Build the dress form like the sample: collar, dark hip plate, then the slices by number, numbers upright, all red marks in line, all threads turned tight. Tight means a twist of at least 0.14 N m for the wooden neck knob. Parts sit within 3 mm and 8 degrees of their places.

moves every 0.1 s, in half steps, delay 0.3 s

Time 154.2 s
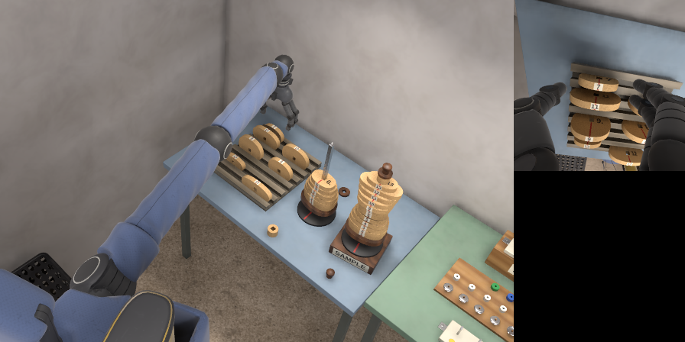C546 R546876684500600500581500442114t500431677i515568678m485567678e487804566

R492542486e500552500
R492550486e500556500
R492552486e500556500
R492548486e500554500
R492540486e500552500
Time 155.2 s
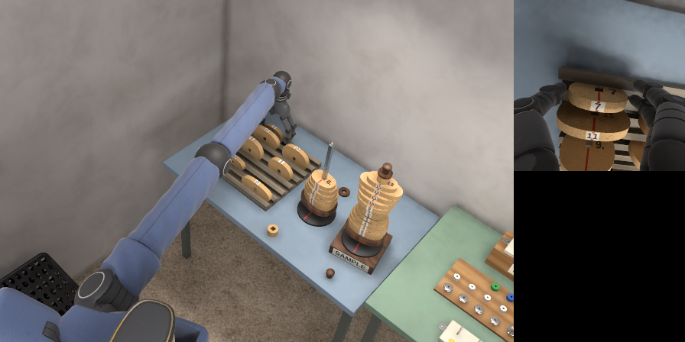C546 R546896684500600500581500442114t500431677i515568678m485567678e487824566

hold
Rt500510500m500491500
Rt500513501m500484501
Rt500512500m500484501
Rt500511500m500484500
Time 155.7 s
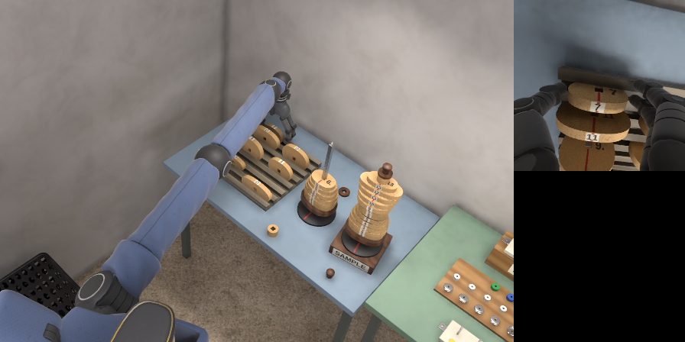C546 R546896684500600500581500442114t500431677i515568678m485567678e487825566

Rt500514500m500484500
Rt500517500
Rt500520500
Rt500521500
Rt500521499
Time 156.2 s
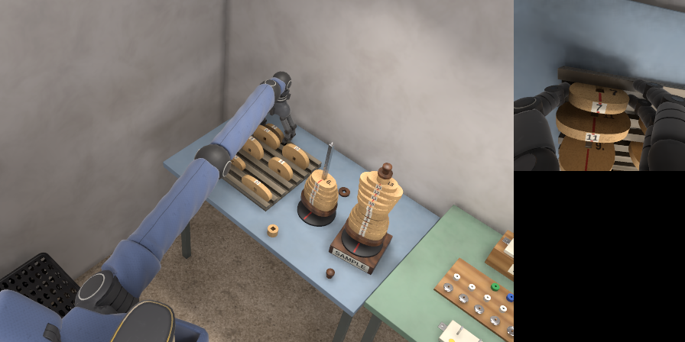C546 R546896684500600500581500442102t500439677i515568678m485560679e487825566

hold
hold
R494494487e499504502
R494482487e499494502
R492466486e499480502
